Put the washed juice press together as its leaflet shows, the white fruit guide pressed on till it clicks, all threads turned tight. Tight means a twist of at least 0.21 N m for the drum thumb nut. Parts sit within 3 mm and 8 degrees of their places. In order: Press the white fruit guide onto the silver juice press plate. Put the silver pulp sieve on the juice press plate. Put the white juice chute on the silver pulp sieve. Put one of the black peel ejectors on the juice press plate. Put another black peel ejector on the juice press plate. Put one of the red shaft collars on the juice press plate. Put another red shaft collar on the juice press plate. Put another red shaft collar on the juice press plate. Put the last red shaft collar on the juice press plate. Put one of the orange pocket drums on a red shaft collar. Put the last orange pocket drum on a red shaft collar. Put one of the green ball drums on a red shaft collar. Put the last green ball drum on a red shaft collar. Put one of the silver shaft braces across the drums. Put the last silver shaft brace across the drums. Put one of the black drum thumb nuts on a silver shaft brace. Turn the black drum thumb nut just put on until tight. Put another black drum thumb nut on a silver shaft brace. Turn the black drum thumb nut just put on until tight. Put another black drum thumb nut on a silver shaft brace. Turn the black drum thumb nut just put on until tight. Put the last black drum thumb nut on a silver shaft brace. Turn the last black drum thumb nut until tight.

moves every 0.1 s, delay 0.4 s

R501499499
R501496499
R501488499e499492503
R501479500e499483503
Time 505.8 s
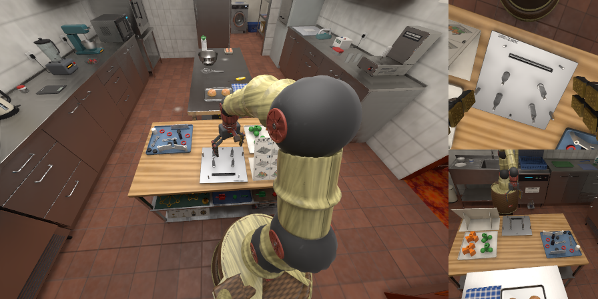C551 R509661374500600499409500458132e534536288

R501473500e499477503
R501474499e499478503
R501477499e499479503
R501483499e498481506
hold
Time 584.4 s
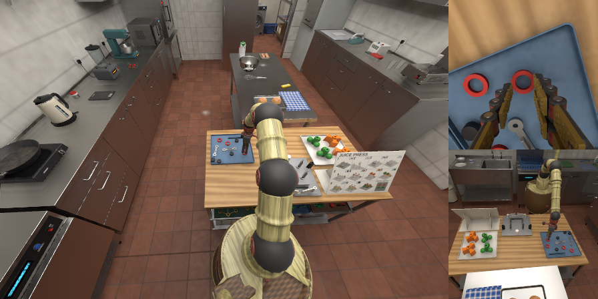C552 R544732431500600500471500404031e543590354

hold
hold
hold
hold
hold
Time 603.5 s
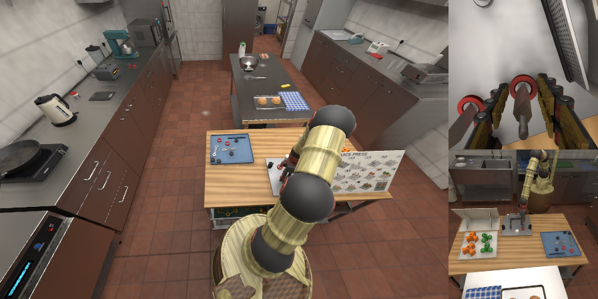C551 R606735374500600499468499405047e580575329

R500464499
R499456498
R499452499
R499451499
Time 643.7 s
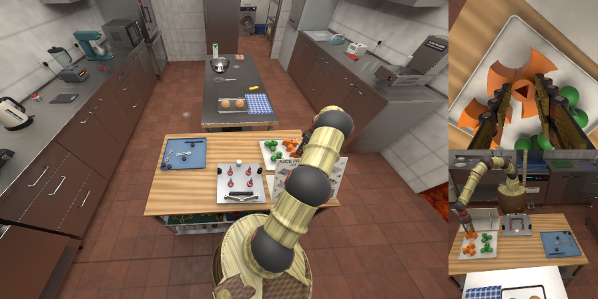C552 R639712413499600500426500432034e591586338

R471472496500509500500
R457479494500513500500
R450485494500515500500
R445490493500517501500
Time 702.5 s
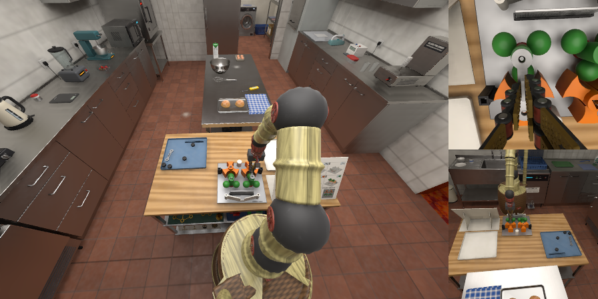C551 R548710373500600499400500499005e544554314

hold
hold
R500500499500500500510
R500500499500500500509
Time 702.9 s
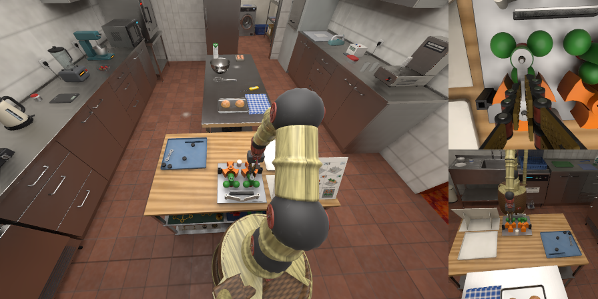C551 R547713373500600499400500499005e544556316

hold
hold
hold
hold
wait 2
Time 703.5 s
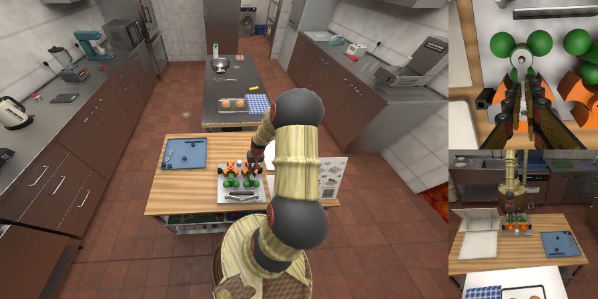C551 R547713373500600499400500499006e544556317

R500493498
R500484498
R500477499
R500478499
R500485499
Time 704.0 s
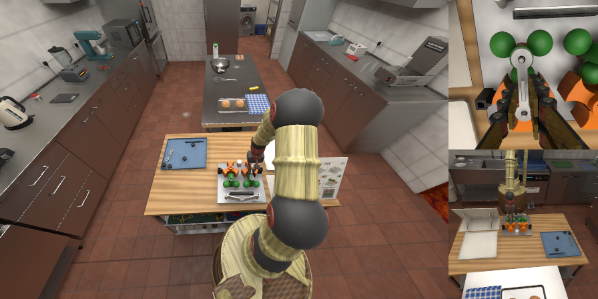C551 R547714373500600499400500499015e544556317

hold
hold
hold
R500498499 B501504500
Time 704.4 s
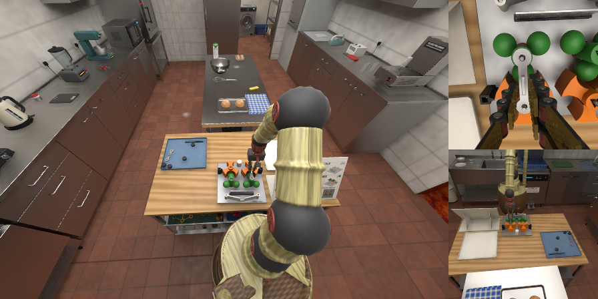C551 R547707373500600499400500499015e544552312

B506514500
B512529500
B517543500
B520551500
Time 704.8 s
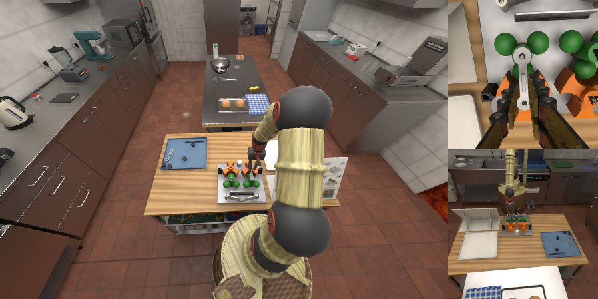C551 R547706373500600499400500499015e544552311

B521553500
B519547500
B514536500
B508521500
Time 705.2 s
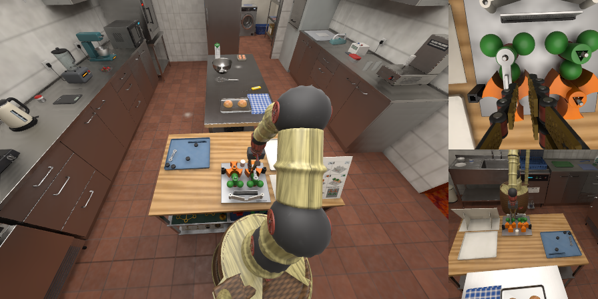C551 R545706373499600499400499499015e540552311

hold
hold
hold
hold
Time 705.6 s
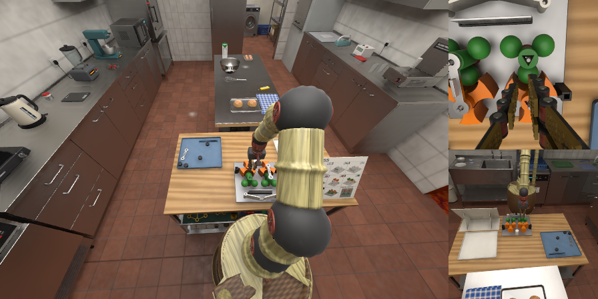C551 R549705373500600499400500499015e547551311

hold
hold
hold
hold
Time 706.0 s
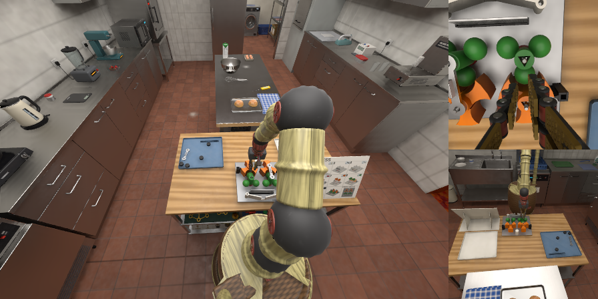C551 R548705373499600499400499499015e543552311

R491491503500500500508
R479486508500501500500
R463488516500502500500
R453497519500502500500
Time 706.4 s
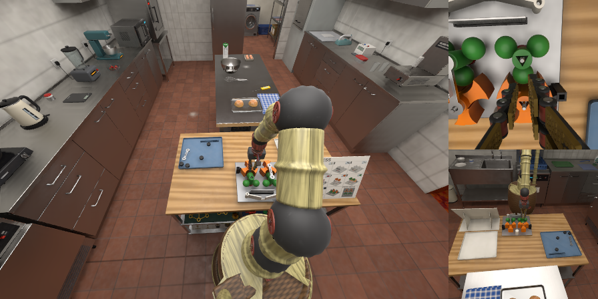C551 R548705373500600499400500499015e544552311

R447504522500502500500
R447507523501502501500
R447509523501503501500
R447509523501503501500
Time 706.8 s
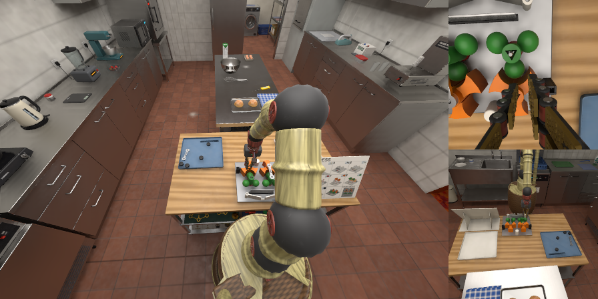C551 R540702377500600499400500500015e540551312

R446509523
R446509523501502501500
R446509523501503501500
R447510523
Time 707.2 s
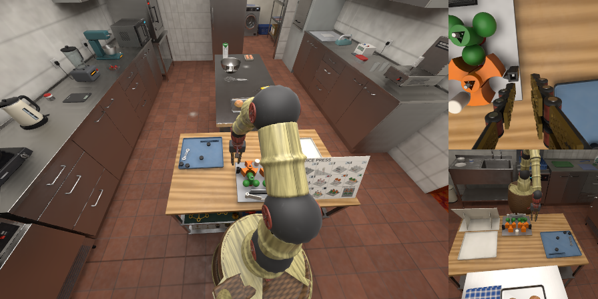C551 R519705386501600499400501503023e531556319

R447509524501502502500
R447509524501503502500
R447509523
R447509523501502501500
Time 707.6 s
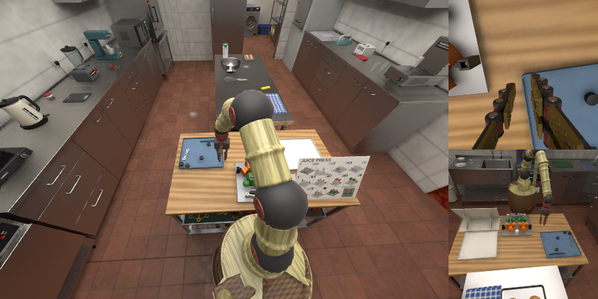C551 R498709395501600499400501507023e520563327

R447509524501503501500
R447509524501503501500
R448510524501503501500
R448510524
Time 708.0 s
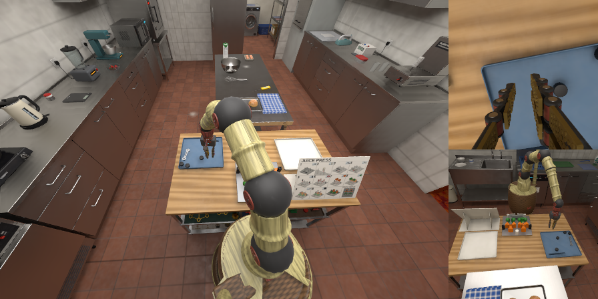C551 R477714405501600499401501510023e509573334

R450510523501502501500
R452511522501502501500
R457514520501502501500
R464516517501502501500
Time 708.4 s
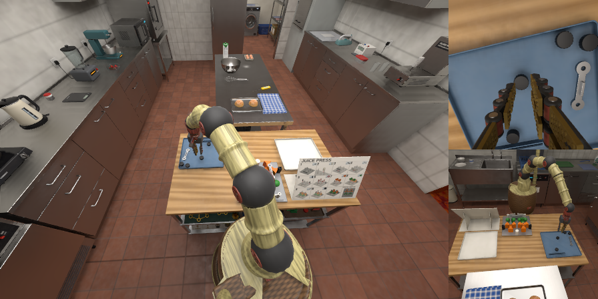C551 R455718414501600499401501514023e497585341

R476517511
R487515506
R497508502
hold
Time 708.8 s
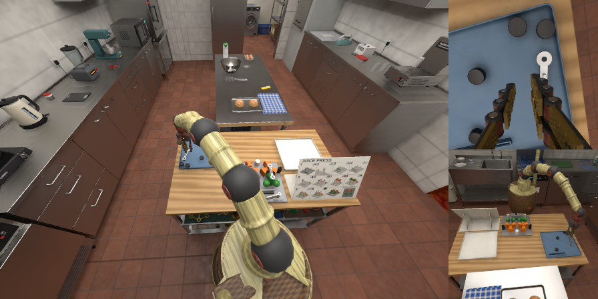C552 R436723423501600499401501516023e487603346

hold
R502499499
hold
hold
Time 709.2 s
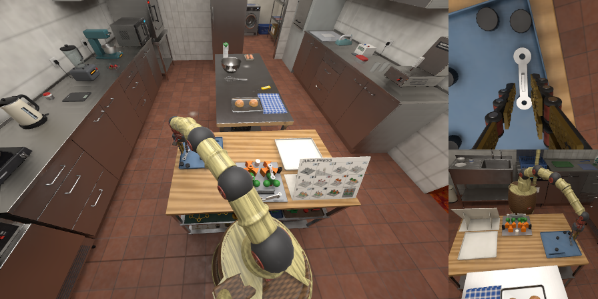C552 R428730426501600500402501518023e483613348

hold
R502497500
hold
hold
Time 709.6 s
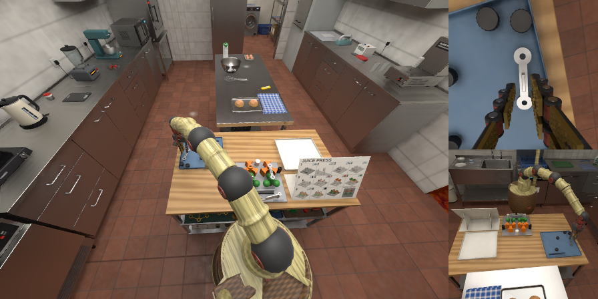C552 R428730427501600500402501518023e482613348

R502498499
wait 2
R502507499
R501516499
R501521499
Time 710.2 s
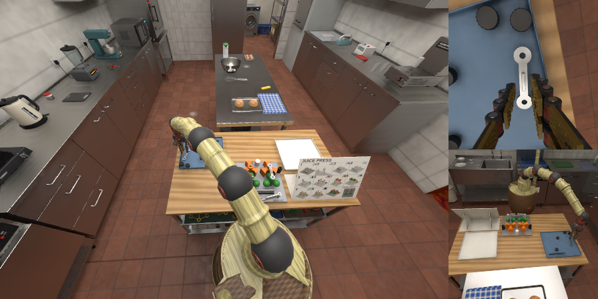C552 R428730427500600500402500518023e483613348

R500516500500501501500
R502509499
hold
hold
hold
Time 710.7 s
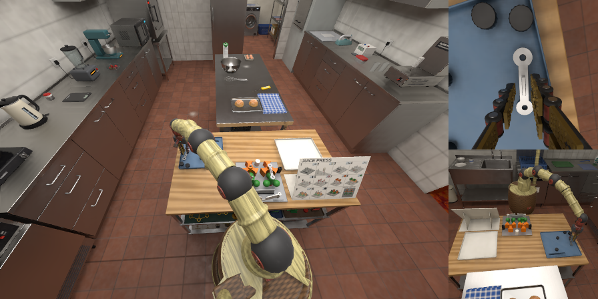C552 R428735427501600500402501518023e482618349

hold
R501498499500500500477
hold
hold
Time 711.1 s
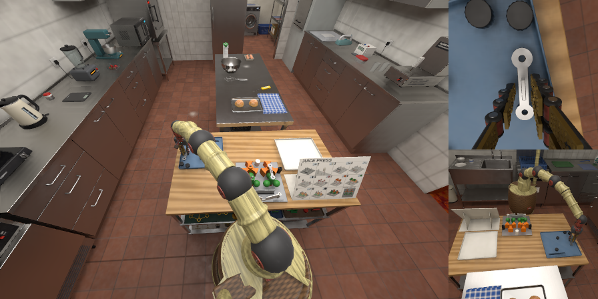C552 R428738427500600500402500519023e482619349

hold
hold
hold
hold
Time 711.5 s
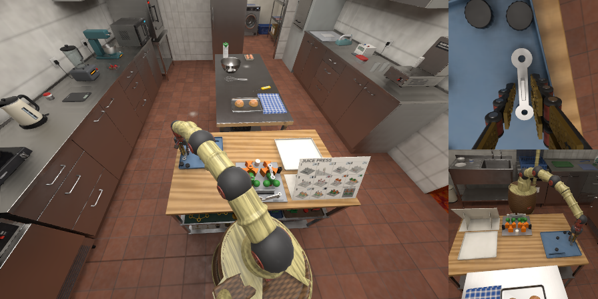C552 R428738427500600500402500519023e482619349

hold
hold
hold
R502492499
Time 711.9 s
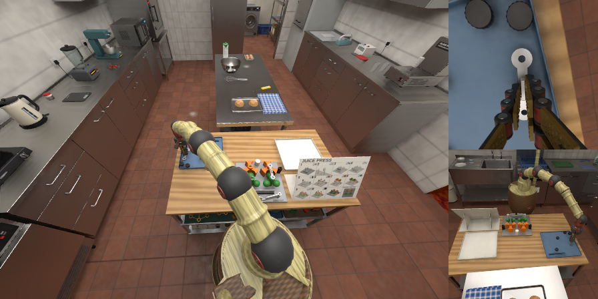C552 R428738427500600500402500519006e482619349

R502481499
R502469499
R502463498
R510464495500499500500
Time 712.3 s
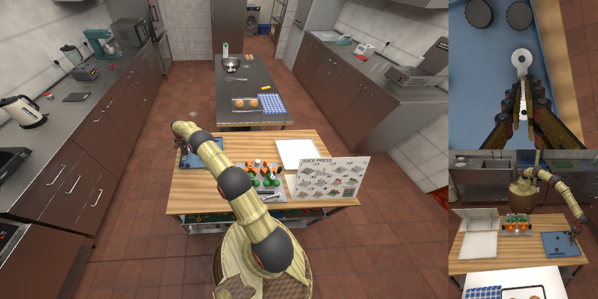C552 R428738427500600500402500519005e482619349

R521468491
R533473486500498500500
R541479481499498500500
R547483479499498500500
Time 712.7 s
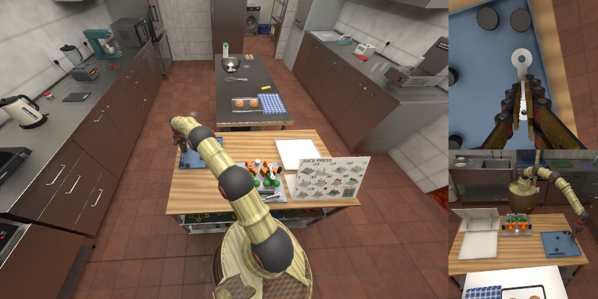C552 R429727426500600500402500518005e483612348

R551486478499498499500
R553488477499498499500
R553489476499498499500
R553489476499497499500
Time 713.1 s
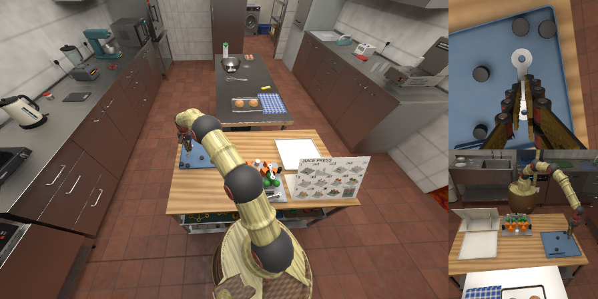C552 R442718421499600500401499516005e490596344

R554489476499497499500
R555489476499498499500
R554489476499498500500
R554489476500497499500
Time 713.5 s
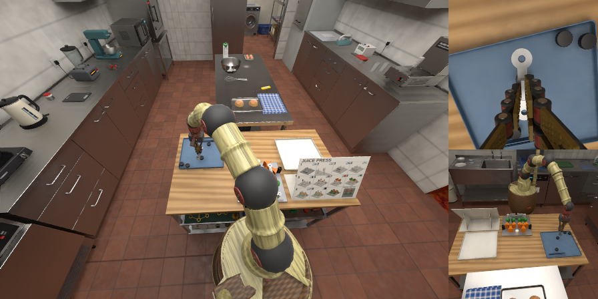C552 R462714412499600500401499513005e501581338

R554490476500497499500
R554489477499498499500
R554489477499498499500
R554489477499497499500
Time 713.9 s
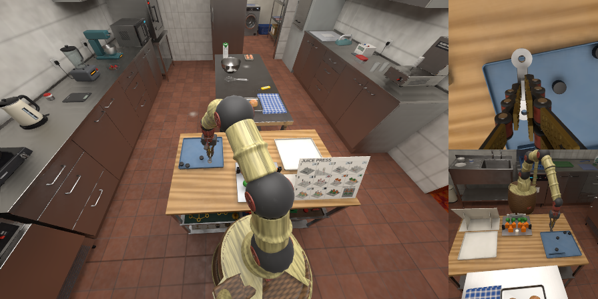C551 R483710403499600500400499510005e512570332

R554490476
R554489476500498499500
R554489476500498499500
R553490476499497499500
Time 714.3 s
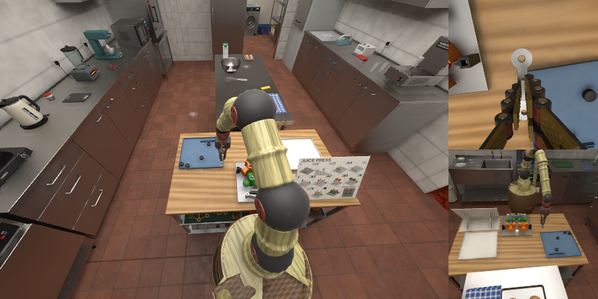C551 R504707394499600500400499506005e523561325

R552491477499497499500
R549494479
R545499480500498499500
R535504484
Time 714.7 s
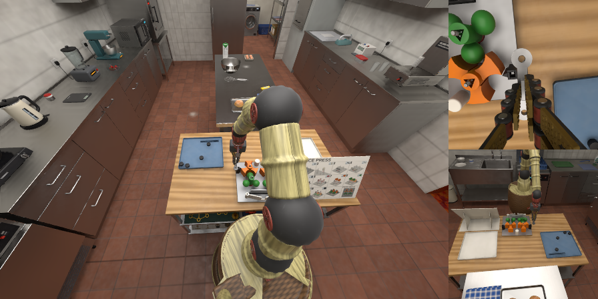C551 R525703384499600500400499503005e533555317

R522509490
R511509495
hold
hold
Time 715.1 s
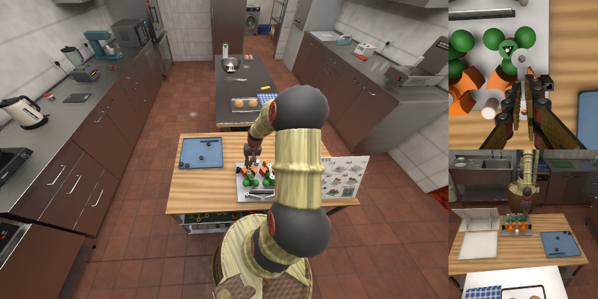C551 R543702376499600500400499499005e541551311

hold
hold
hold
hold
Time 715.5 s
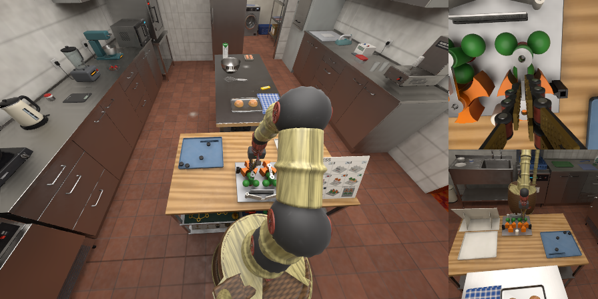C551 R548706374499600499400499499005e544552311

R499499499
hold
hold
hold
R499503499500499500500
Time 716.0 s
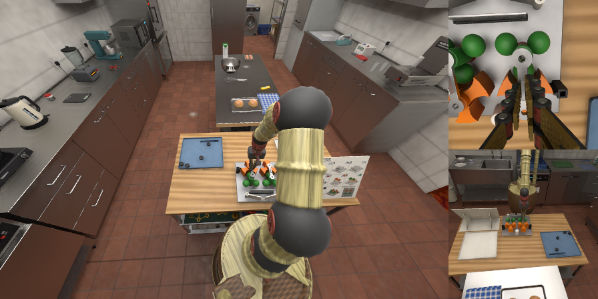C551 R548705375500600500400500499005e544552312

R499507499
R499509499
R500506499500500500500
R500505499
R500506499
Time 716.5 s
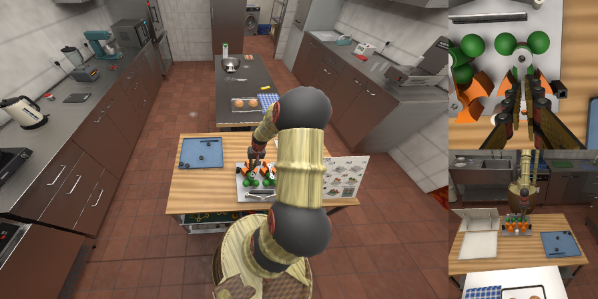C551 R547706375500600500400500499005e544552312

R500507499
R500508499
R500504499
hold
